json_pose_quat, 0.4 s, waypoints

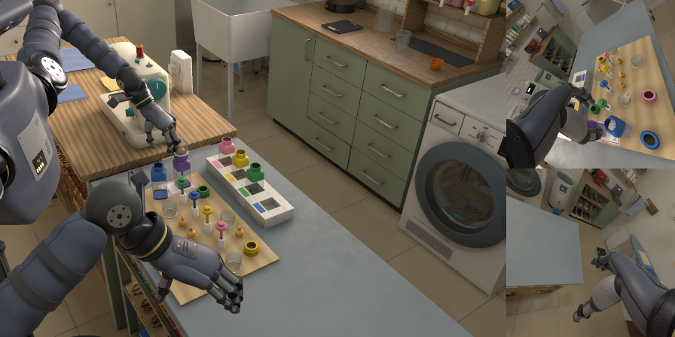R 473 -385 378, 0 0 -100, 100 0 0, 96, tips 15 -12 123, 21 106 124, 4 106 125, -13 107 122, -28 104 102. L 337 344 194, 1 0 -100, -87 49 0, 50, tips 15 -14 124, 24 -79 126, 6 -79 125, -10 -40 66, -22 -39 59. Base. Camera 506 -902 987, 7 82 -57, 100 -6 4
{"right": {"position": [0.473, -0.385, 0.378], "rotation": [0.000, -0.707, -0.707, 0.000], "gripper": 0.096, "thumb": [0.015, -0.012, 0.123], "index": [0.021, 0.106, 0.124], "middle": [0.004, 0.106, 0.125], "ring": [-0.013, 0.107, 0.122], "little": [-0.028, 0.104, 0.102]}, "left": {"position": [0.337, 0.344, 0.194], "rotation": [0.004, -0.504, 0.864, 0.000], "gripper": 0.050, "thumb": [0.015, -0.014, 0.124], "index": [0.024, -0.079, 0.126], "middle": [0.006, -0.079, 0.125], "ring": [-0.010, -0.040, 0.066], "little": [-0.022, -0.039, 0.059]}, "base": [0.000, 0.000, 0.000]}

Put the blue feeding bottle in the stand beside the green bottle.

{"right": {"position": [0.474, -0.385, 0.378]}, "left": {"position": [0.320, 0.345, 0.153], "rotation": [0.000, -0.503, 0.864, 0.000], "thumb": [0.015, -0.015, 0.124], "ring": [-0.010, -0.040, 0.065], "little": [-0.021, -0.039, 0.059]}}
